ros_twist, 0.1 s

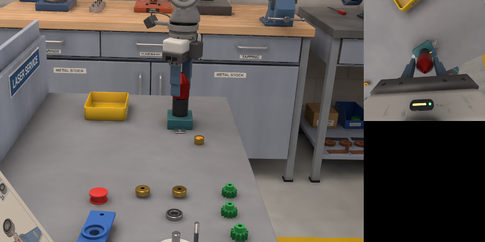R 625 -316 94, 0 0 -100, -76 -65 0, 47. Camera 1102 703 453, -40 -84 -37, -91 42 4

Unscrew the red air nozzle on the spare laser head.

twist: {linear: {x: 0.000, y: 0.000, z: 0.000}, angular: {x: -0.04, y: 0.02, z: -2.02}}
gripper: {position: 0.054}
